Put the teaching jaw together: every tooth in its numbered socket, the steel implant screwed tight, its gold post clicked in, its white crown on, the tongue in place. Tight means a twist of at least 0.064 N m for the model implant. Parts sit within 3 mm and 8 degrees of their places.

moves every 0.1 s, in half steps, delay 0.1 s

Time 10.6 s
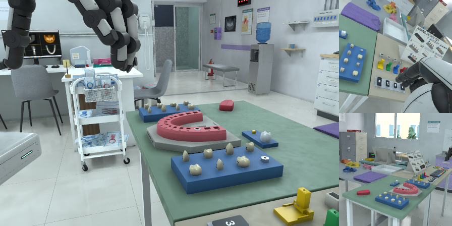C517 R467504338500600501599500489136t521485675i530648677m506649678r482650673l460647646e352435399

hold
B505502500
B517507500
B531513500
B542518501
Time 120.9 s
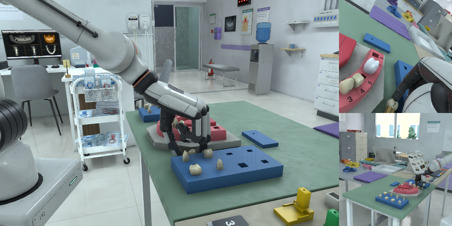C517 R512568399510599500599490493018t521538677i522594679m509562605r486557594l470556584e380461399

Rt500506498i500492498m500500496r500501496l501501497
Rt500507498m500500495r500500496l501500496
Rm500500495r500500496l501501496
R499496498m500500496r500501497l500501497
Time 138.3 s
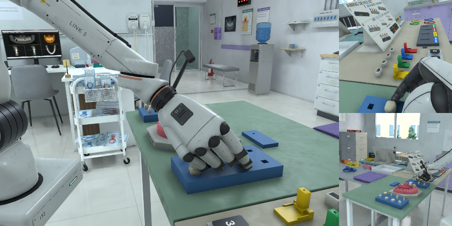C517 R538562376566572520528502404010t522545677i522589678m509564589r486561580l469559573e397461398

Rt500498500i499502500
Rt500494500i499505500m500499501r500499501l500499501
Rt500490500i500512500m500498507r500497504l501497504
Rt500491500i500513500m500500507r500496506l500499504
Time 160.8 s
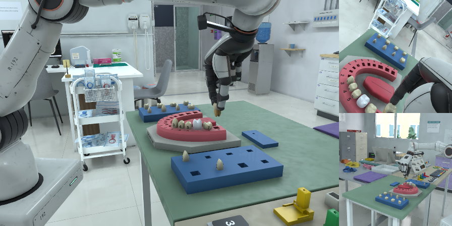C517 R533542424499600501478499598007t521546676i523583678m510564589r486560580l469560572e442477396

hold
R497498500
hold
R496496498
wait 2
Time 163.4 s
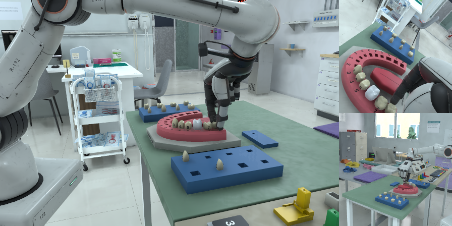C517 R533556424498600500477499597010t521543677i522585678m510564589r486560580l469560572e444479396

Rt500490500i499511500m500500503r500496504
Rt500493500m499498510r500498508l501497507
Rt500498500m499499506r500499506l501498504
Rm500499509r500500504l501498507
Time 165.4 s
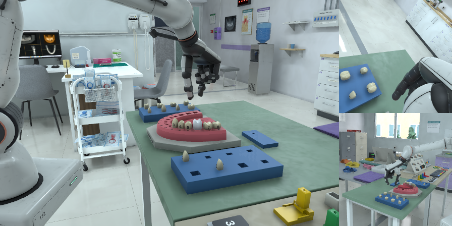C517 R522547477498600500567502574023t521535677i522597678m509561605r486557594l470556585e412464408

R481498570500536497500
R484502571500536497500
R485504572500534497500
R484504574499534496500
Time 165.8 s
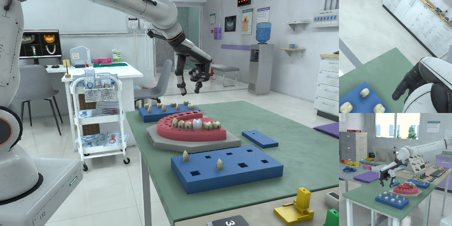C517 R518547493498600500585502552023t521535677i522597678m509561605r486557594l470556585e410464412

R485514562499532496500
R489536544500524497500
R492542526502514499500
R496526511
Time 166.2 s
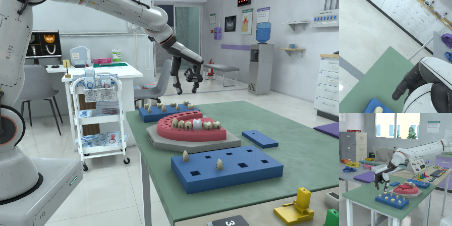C517 R515551506500600500595500531023t521535677i522597678m509561605r486557594l470556585e413466420

hold
hold
hold
hold
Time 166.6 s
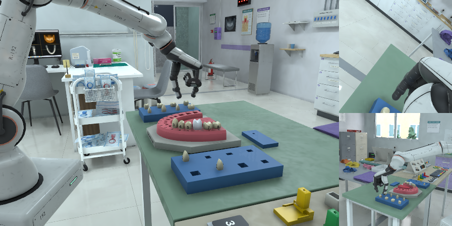C517 R515555508500600500596500529023t521535677i522597678m509561605r486557594l470556585e414467422

hold
R500498497
hold
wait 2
R498508497t500506500i500494500
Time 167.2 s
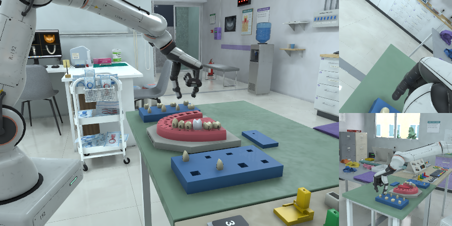C517 R515555508500600500596500529023t521535677i522597678m509561605r486557594l470556585e414467422

R498518497
R499522498t500505500i500494500
R499520498t500505500i500494500
R498520497t500504500i500494500
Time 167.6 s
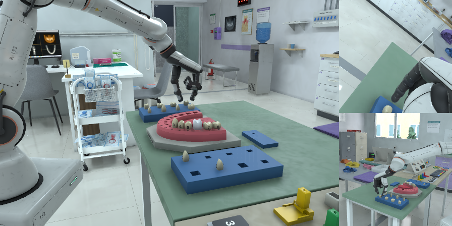C517 R515559508500600500596500529013t521541677i522591679m509561605r486557594l470556585e414467422

R498520497t500505500i500493500
R499512498t500505500i501493500
Rt500505500i501493500
Rt500504498i501495498
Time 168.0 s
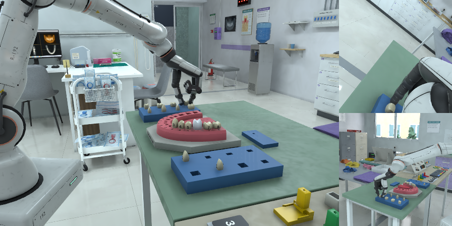C517 R515562508500600501596500529006t521546677i522584679m509562605r486557594l470556585e415467423

Rt501510497i502489496m500500496r499500497l500500497
Rt502517494i503483493m500499495r500500496l501501496
Rt502518495i503483494m500500495r500500496
Rt501518495i502483494m500500495r500500496l501501496
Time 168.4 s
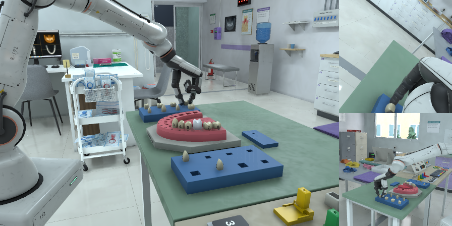C517 R515562508500600501596500529004t522547676i523582678m509561601r486557590l470556581e415467423

Rm500500495r500500496
Rm500500496r500501496l501501497
R499498498i503483494m500500496r500501496l500501497
R499486498m500500496r500501496l500501497
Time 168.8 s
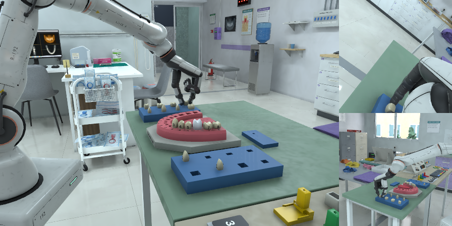C517 R515562508500600501596500529004t521547677i522582678m509562596r486558586l470557577e415467423

R499468498t502518494m500500496r499501496l500501497
R498438497m500501496r499501497l500501497
R497416492500504500500
R489414460500522500500t502518495m500502498r500502498
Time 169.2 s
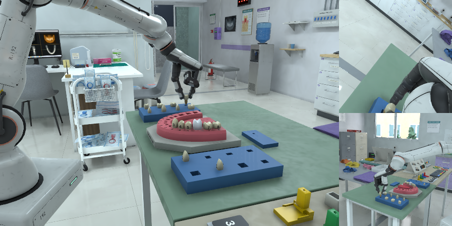C517 R515553507500600501596500528004t521547676i523582678m509563591r486559581l469559573e414467422

R481432424498542501500
R476462392498558501500
R473488374498570501500
R471502365496576501500
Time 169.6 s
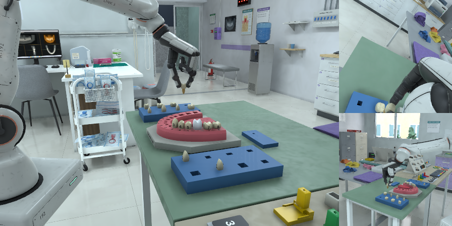C517 R511541490500600502600500494005t521547677i523582678m510564589r486560580l469559573e406463414

R471504365496576501500
R473504371496572501500
R474504378495568504500
R481502411495550504500
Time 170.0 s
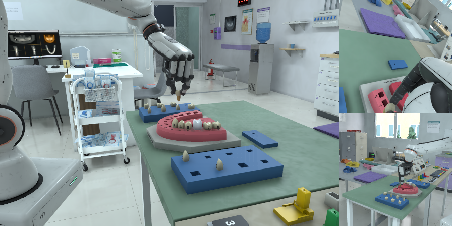C517 R506542462501600503582500442005t521547677i523582678m510564589r486560580l469559573e399461407

R487502441494532502500
R492502471494516502500
hold
hold
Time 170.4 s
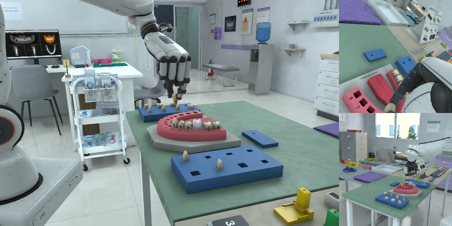C517 R503542451501600501568500427005t521547677i523582678m510564589r486560580l469559573e398461405

hold
hold
hold
R499520496500504500500
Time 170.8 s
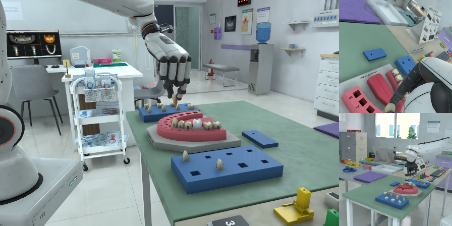C517 R503542451500600500568500427005t521547677i523582678m510564589r486560580l469559573e399461406

R499540496500508500500t503518494r499501499
R498542497500508500500
R498534497
R498528497502502499500
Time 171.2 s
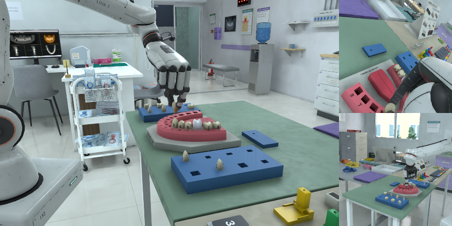C517 R503550451500600500565500424005t522547676i523583678m510564589r485561579l469559573e401461407

R499524498
R499522498
R499520498
R498512497
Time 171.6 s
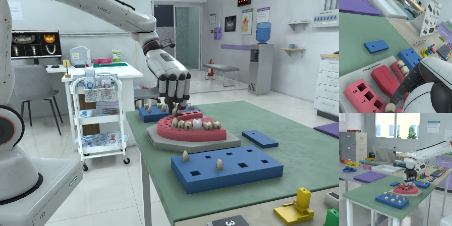C517 R503556451500600500564500423005t522547676i523582678m510564589r485561579l469559573e402462408

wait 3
Rt501509498i501491498
Rt499500500i500499500
Rt500499500i500501500
R499502498t500499500i500501500
Rt500498500i500502500
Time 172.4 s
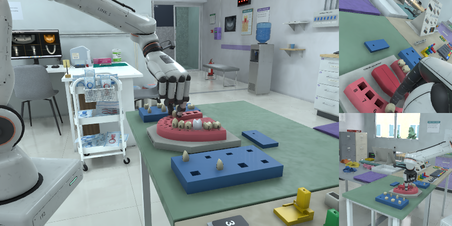C517 R503556451500600500564500423007t522545677i522584679m510564589r485561579l469559573e402462409

Rt500498500i499502500
Rt500491500i499511499m500497504r500498505l501498503
Rt500487500i499515499m500499505l501496505
Rt500491500m499499510r501496506l501498507
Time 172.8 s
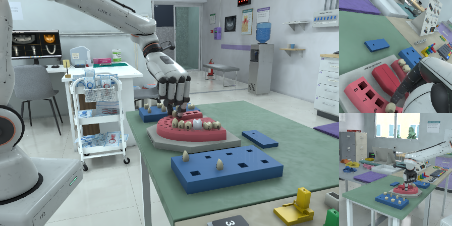C517 R503557451500600500564500423013t521542677i522588678m510563590r485560581l469559573e402462409

Rr500499507l500499505
Rm499501506r500499506
Rm500500503r500501505l501500502
R499480498i500499500m500500503r500500503l501500502
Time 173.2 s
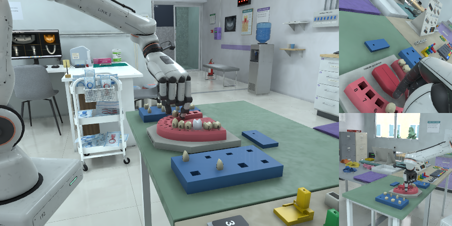C517 R503557451500600500564500423028t521533677i521601678m509562600r486557590l469556581e402462409

R500448500500498500500m500500503r500500503l501500502
R510438525500478500500m500500503l500500503
R526456569500446500500
R539482602498420501500m500500502
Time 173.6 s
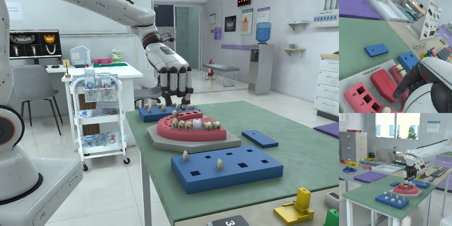C517 R504548453501600501569500428028t521533677i522601678m509562604r486557594l470556583e400461407

R544498615500408500500
R544504615503408500500
R541504608504414499500
R537510593506424498500
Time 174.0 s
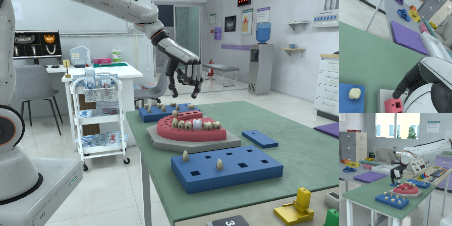C517 R513547477498600498599502484027t521533677i522601678m509562605r486557594l469556585e405462411

R529530566508446497500
R518546539508468497500
R507534515506486498500
R500510503
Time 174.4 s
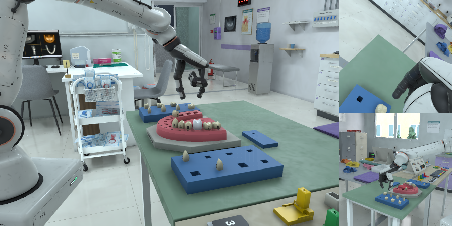C517 R519553493499600498596502527027t521533677i522601678m509562605r486557594l469556585e412465416

hold
R498498497503500498500
hold
hold
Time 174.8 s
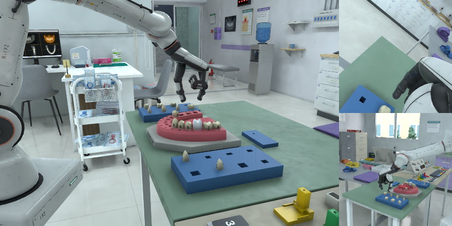C517 R520555493500600500596500529027t521533677i522601678m509562605r486557594l469556585e412465416

R500508500t500503500i500498500
R500518500t500505500i500496500
R499524498t500505500
R499520498t500504500i500496500
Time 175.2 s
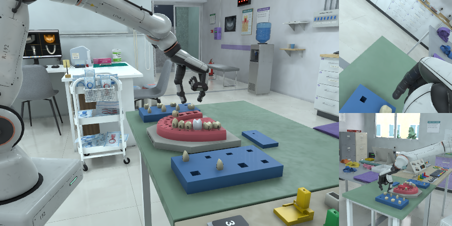C517 R520557494500600500596500529024t522535677i522599678m509562605r486557594l469556585e412465416

R498520497t500504500i500496500
R499518498t500504500i500496500
R499510498t499504500i499496500
Rt499504500i499496500
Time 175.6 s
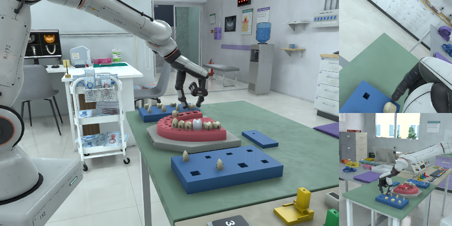C517 R520562493500600500596500529016t522541677i522595678m509562605r486557594l469556585e413465417

Rt500504500i500495500
R499502498t500505500i500495500
Rt500500499i500495500
Rt501506498i501494498m500500499r500500499l501500499
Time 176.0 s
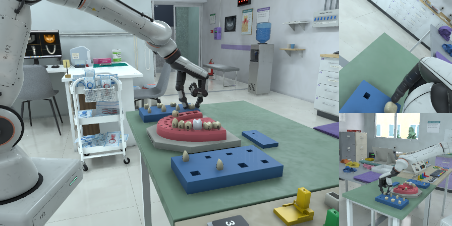C517 R520562494500600500596500529012t521543677i522590678m509562605r486557594l469556585e413465417

R499502498t501508498i501495498m500500496r500501496l501500497
Rt501510498i501494498m500499495r500500496l501500496
Rt501510498i501493498m500500495r500500496l500500496
R499498498t501511498i501492498m500500495r500500496l500501496
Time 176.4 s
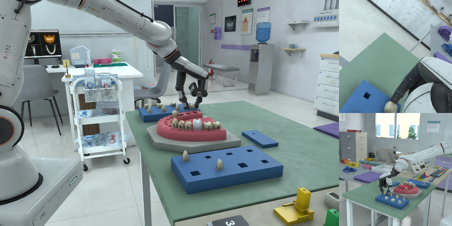C517 R520562493500600500596500529009t521544676i522587677m509562602r486557591l470556582e413465417

R499488498t501512497i501491497m500500496r500500496
R500474500t501512497i501490497m500500496r500501496l501501497
R500450500t501513497i502489497m500500496l500501497
R499430496500502500500t501514496i502488497m500501496r499501497
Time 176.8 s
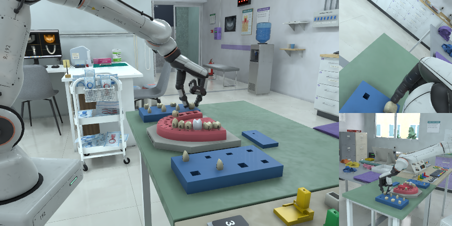C517 R520560494500600500596500528008t522545677i522587677m509562597r486557586l470557577e413465416

R493416478500518500500t501515496i502487496m500501497r499501497l500501498
R487420457500538500500t501516495i502485495m500501497r500502498l500501498
R480448435500560500500t501517495i502484495r500502498
R475482418498576501500
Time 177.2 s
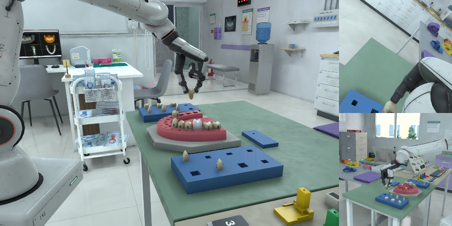C517 R518544489500600501599500515008t521546676i522587678m509563592r486559582l469558574e408463413

R473500410497582502500t502517495i502484495m500500498r499502498l500501499
R473502410497582502500
R473504410496584501500
R475504413494580502500
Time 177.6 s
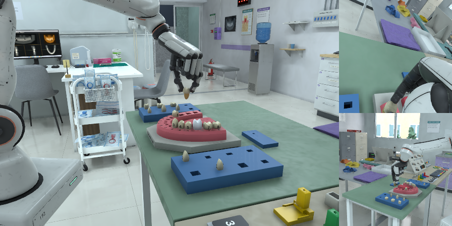C517 R513542471500600503590501457008t521546676i522587678m509564590r485561580l468560573e404462411

R479504428495566504500
R485504448495546504500
R492502473495524504500
hold
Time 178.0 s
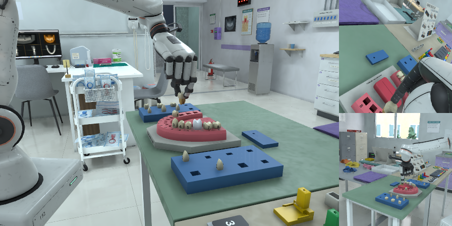C517 R509542456501600502560501420008t521546676i522587678m509564589r485561580l468560573e406463412

hold
hold
hold
hold
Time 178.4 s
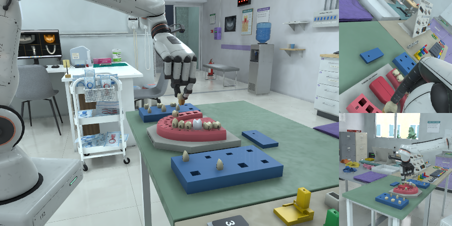C517 R508543455500600500557501418008t521546676i522587678m509564589r485561580l468560573e407463413

R496526498499502498500
R494550499498504497500
R496552501
R497536500500502497500
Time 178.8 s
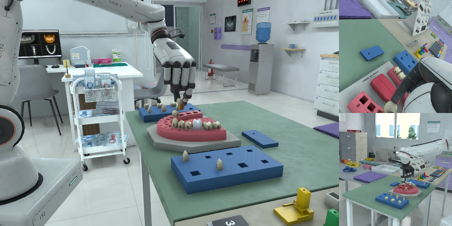C517 R508548455500600499555499417008t521546676i522587678m509564589r485561580l468560573e408464414

R499532498
R499530498
R499518498
hold
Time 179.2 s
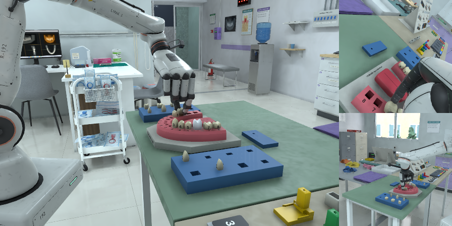C517 R508556455501600499555498416008t521546676i522587678m509564589r485561580l468560573e410464415

hold
Rt502513496i502488496r500500499
Rt501504499i501496499
Rt500499500i500501500r500501500
Rt500499500i500501500r500500501
Rt500498500i500502500r499500500
Rt500498500i500502500r499500500
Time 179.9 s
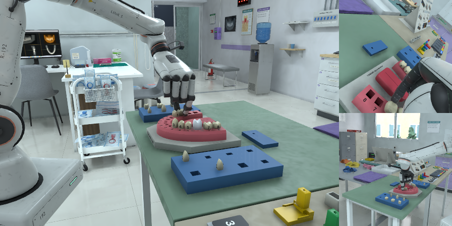C517 R508557455502600499555498416011t521544677i522589678m509564589r485561580l468560573e410464415

Rt500494500i499505500m500499502r500499502l500499502
Rt500489500i499511500m500500503r501497505
Ri499508500m500499510r501499504l501498504
Rt500495500m500499507r501496506l502497508
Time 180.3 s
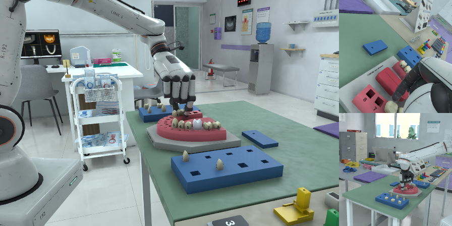C517 R508557455501600499555498416023t521536677i521598678m509563592r486559584l468559575e410464415

Ri500501500m500499505r500497505
Rm499500503r500498505l501499505
R499494498r500500503l500500503
R499470498m500500503r500500503
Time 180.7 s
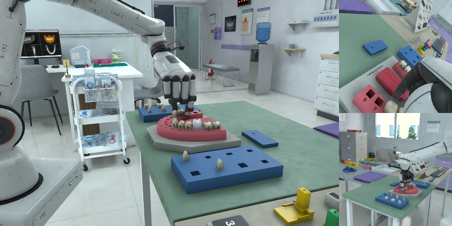C517 R508557455501600499555498416027t521533677i521600678m509562600r486556590l470556583e410464415

R498446504500494500500m500500503r500501502
R494446535500472500500m500500503r500501502
R488462570498446501500m500500503
R487482594498428501500m500501503
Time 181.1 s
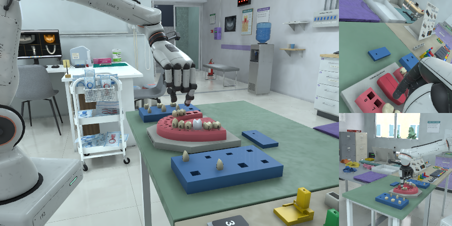C517 R507547461501600499566498425027t521533677i521601678m509561603r486557593l469556584e407463414

R486496605501418502500
R485502611501416502500
R485504611504416502500
R486508609506416501500
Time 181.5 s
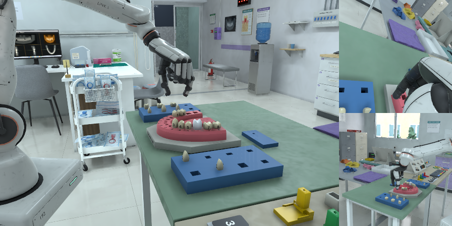C517 R504547484500600497597500477027t521533677i521601678m509562605r486557594l469556584e403462413

R486514602506422501500
R490530571506444501500
R495542536507470499500
R497532512507488499500
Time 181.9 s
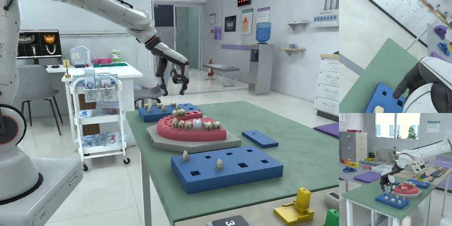C517 R502552503499600497597501525027t521533677i521601678m509562605r486557594l469556584e405463415

hold
hold
hold
R499510498t500503500i500498500
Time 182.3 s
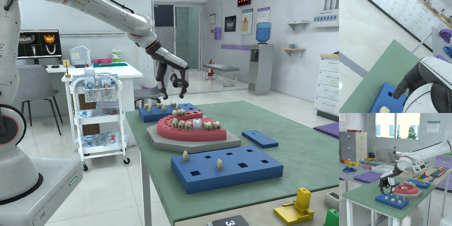C517 R502555504500600500596500528027t521533677i521601678m509562605r486557594l469556584e405463415

R499520498t500505500i500496500
R499524498i500496500
R500520497t500504500i500495500
R500520497t500504500i500495500
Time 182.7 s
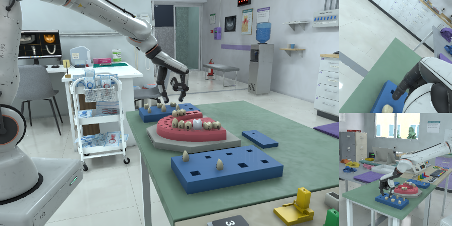C517 R502559504499600500596501528021t521538677i522597678m509562605r486557594l469556584e406463416

R499520498t500504500i500495500
R499512498t500504500i500495500
Rt500504500i500495500
Rt500504500i500495500
